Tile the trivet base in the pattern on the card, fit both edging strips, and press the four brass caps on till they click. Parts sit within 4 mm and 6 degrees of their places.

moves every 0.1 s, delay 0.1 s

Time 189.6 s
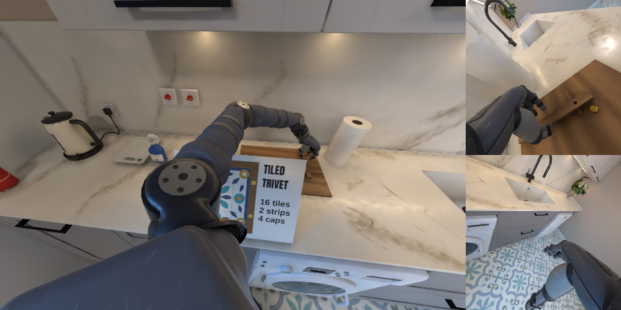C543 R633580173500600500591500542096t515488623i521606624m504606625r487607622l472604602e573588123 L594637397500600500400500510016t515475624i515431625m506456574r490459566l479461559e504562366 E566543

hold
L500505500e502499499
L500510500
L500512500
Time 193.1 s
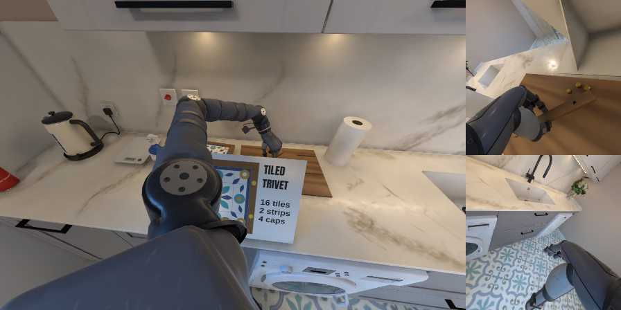C543 R633580173500600500591500542096t515488623i521606624m504606625r487607622l472604602e573589123 L544632390500600501429500570006t515468624i518440625m506455563r490458556l478458551e468558368 E566543

L452500494500518500500
L452500494500518500500t505480493r500499500
L452500494499519501500
L452500494499519501500
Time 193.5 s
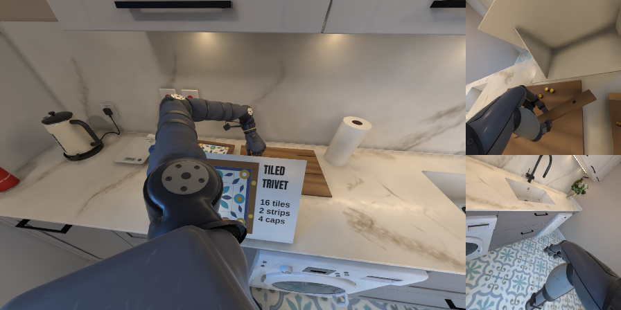C543 R633580173500600500591500542096t515488623i521606624m504606625r487607622l472604602e573589123 L521632387501600501453500588006t516469624i518440625m506455563r490458556l478458551e457557365 E566543

L453501493499519501500
L453500494500519501500e478498490
L452500494500519500500e477499489
Re500500499 L452500494500518500500e477498488
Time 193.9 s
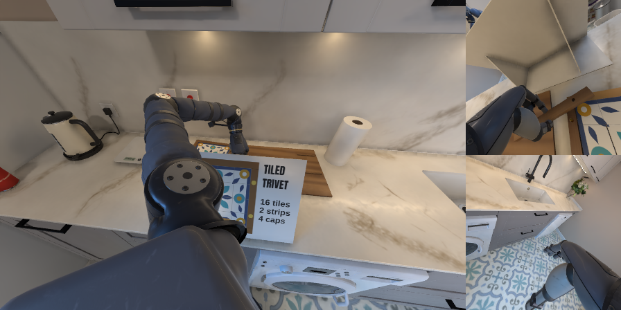C543 R633579173500600500591500542096t515488623i521606624m504606625r487607622l472604602e573588123 L501632384500600501479500598006t517469624i518440625m506455563r490457556l478458551e447554361 E566543

L452500494499518501500e478496489
L452501494499518501500e479496488
L451503493500517501500
L455505494500515500500
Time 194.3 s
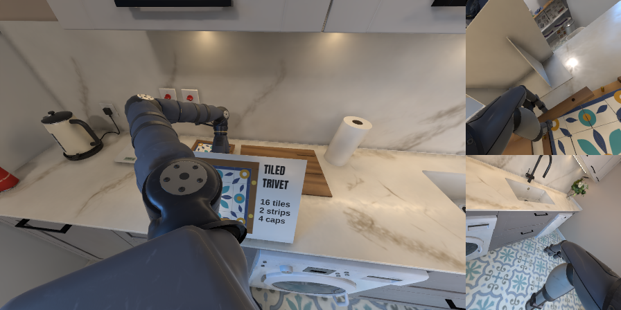C543 R633580173500600500591500542096t515488623i521606624m504606625r487607622l472604602e573588122 L480632381500600500506500600006t517469624i518440625m506455563r490457556l478458551e438553356 E566543

L461507495500511501500
L473507497500506501500
L488504498
hold
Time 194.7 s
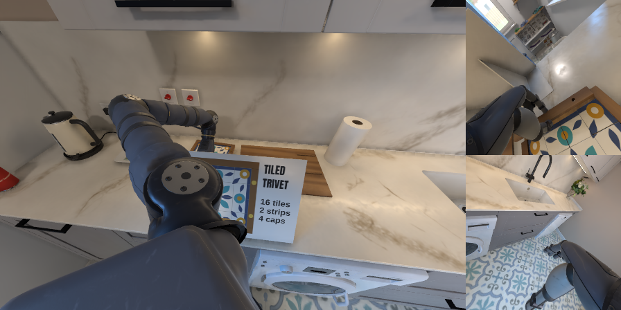C543 R633580174500600500591500542096t515488623i521606624m504606625r487607622l472604602e573588123 L466635379500600500519500598006t517469624i518440625m506455563r490457556l478458551e431551351 E566543

hold
hold
L501500500500498500500
L502501500500496500500
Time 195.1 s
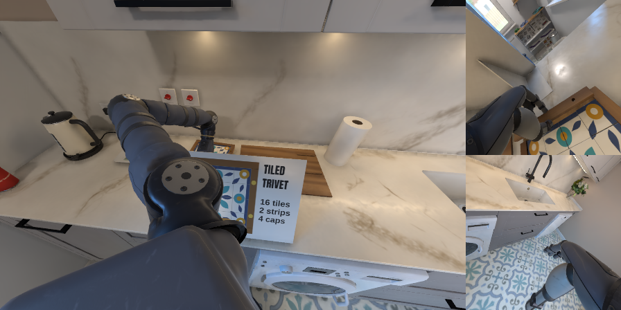C543 R633580173500600500591500542096t515488623i521606624m504606625r487607622l472604602e573588122 L466635379500600500519500598006t517469624i518440625m506455563r490457556l478458551e430551350 E566543

L502502500
L501502501
L500503500
L500503500t504479492i501520492
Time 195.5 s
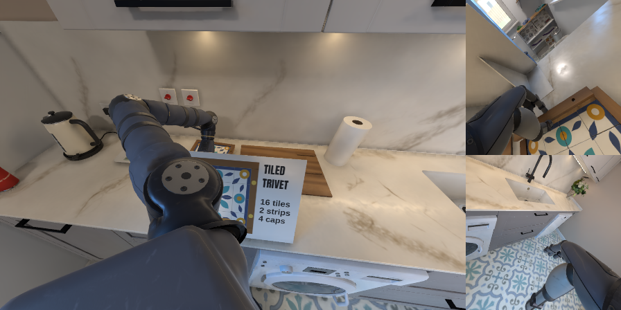C543 R633580173500600500591500542096t515488623i521606624m504606625r487607622l472604602e573588122 L466636379500600500516500599006t517469624i518440625m506455563r490457556l478458551e431551351 E566543

L500503500
L500503500
hold
hold
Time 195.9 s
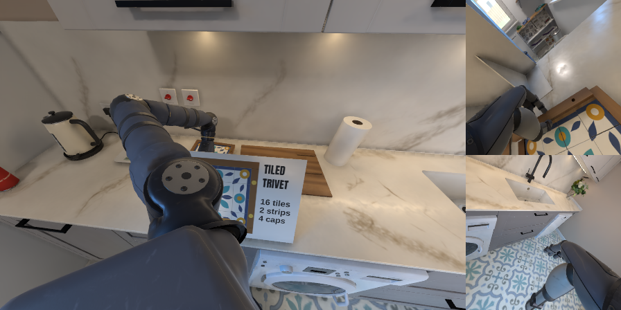C543 R633580174500600500591500542096t515488623i521606624m504606625r487607622l472604602e573588123 L466637379500600500516500599006t517468624i516440625m506455563r490457556l478458551e431551351 E566543

hold
hold
L501502500
L501504500
L501505500
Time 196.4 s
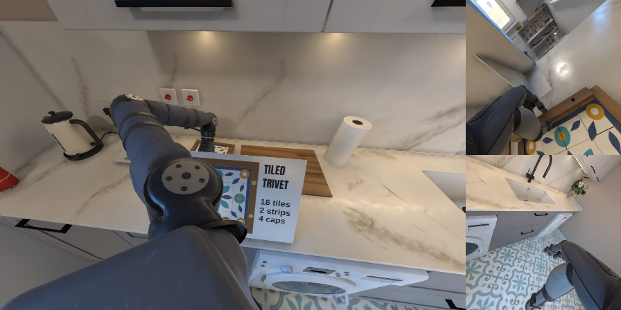C543 R633580173500600500591500542096t515488623i521606624m504606625r487607622l472604602e573588123 L466637379500600500516500599006t517468624i516439625m506455563r490457556l478458551e432551351 E566543

L501504500
hold
L501501500
hold
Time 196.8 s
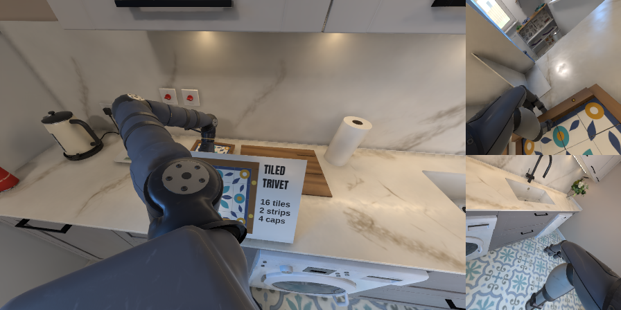C543 R633580173500600500591500542096t515488623i521606624m504606625r487607622l472604602e573588123 L466639379500600500516500599006t517468624i516439625m506455563r490457556l478458551e432552352 E566543

hold
Lt502490497i501510497
Lt500501500i500501500
Lt500501500i500499500
Lt500502500i500498500
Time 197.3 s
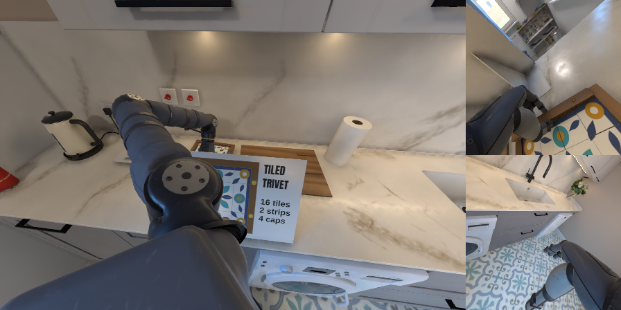C543 R633580173500600500591500542096t515488623i521606624m504606625r487607622l472604602e573588123 L466639379500600500516500599008t517470624i516438626m506455563r490457556l478458551e432552352 E566543

Lt500502500i500497500
hold
Li500498500m500501503r500501502l500501501
Lt499501501i499498500m500501507r500502504l500500503
